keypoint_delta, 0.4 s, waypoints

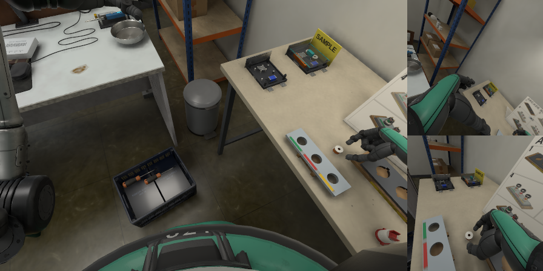R 407 478 242, -44 88 17, 36 0 93, 19, tips 14 23 124, 15 70 125, 6 44 74, -10 40 66, -21 39 59. L -108 185 400, 93 36 -7, -5 -7 -100, 96, tips 15 12 123, 21 -106 124, 4 -106 125, -13 -107 122, -28 -104 102. Base. Camera 523, 1 86 51, 100 -1 0

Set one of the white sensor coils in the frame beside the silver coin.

R492522513502500505499500497t500501500i500500500m500500500r500500500l500500500 L500500500 B500500500
